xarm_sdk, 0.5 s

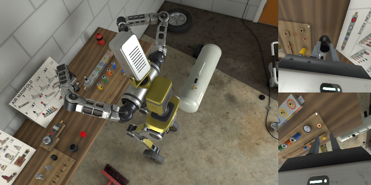R 370 -346 958, 0 0 -100, -33 -94 0, 33. L 531 138 941, 0 0 -100, 99 -11 0, 27. Base. Camera -395 591 2234, 32 -40 -86, -88 -46 -12
right.set_servo_cartesian([369.9, -345.8, 958.3, -179.9, -0.1, -19.5])
right.set_gripper_position(257)
left.set_servo_cartesian([531.4, 137.5, 941.5, -180.0, 0.0, 83.9])
left.set_gripper_position(206)
base.move(0.0, 0.0, 0.0)

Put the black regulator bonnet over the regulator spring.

right.set_servo_cartesian([369.6, -345.8, 958.2, -179.8, -0.1, -19.5])
left.set_servo_cartesian([530.4, 38.9, 969.1, -179.9, 0.0, 105.5])
left.set_gripper_position(2)
